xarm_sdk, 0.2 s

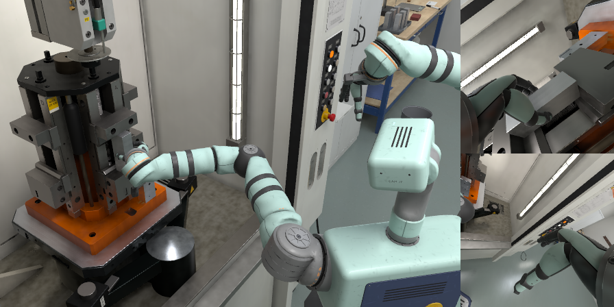R 280 27 476, 0 0 -100, 100 0 0, 81, tips 13 -10 103, 18 89 104, 3 90 105. L 516 601 255, 68 68 -25, -70 71 3, 34, tips 14 -15 104, 18 -62 105, 4 -62 105. Camera -648 480 1009, 82 -14 -56, -17 -99 0
right.set_servo_cartesian([279.9, 26.8, 475.9, -179.9, 0.0, 89.9])
right.set_gripper_position(850)
right.move_thumb(12.6, -10.3, 103.3)
right.move_index(17.8, 89.0, 104.3)
right.move_middle(3.4, 89.6, 105.3)
left.set_servo_cartesian([516.1, 601.0, 255.3, 173.4, 75.4, -141.8])
left.set_gripper_position(362)
left.move_thumb(14.4, -15.2, 104.5)
left.move_index(18.3, -62.2, 105.4)
left.move_middle(4.0, -62.1, 105.0)

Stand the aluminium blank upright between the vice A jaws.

right.set_servo_cartesian([279.9, 27.1, 475.9, -180.0, -0.1, 89.9])
left.set_servo_cartesian([516.0, 601.2, 255.0, 173.4, 75.4, -141.8])
left.set_gripper_position(475)
left.move_thumb(13.9, -7.7, 104.5)
left.move_index(18.3, -69.2, 105.4)
left.move_middle(4.0, -69.1, 105.0)
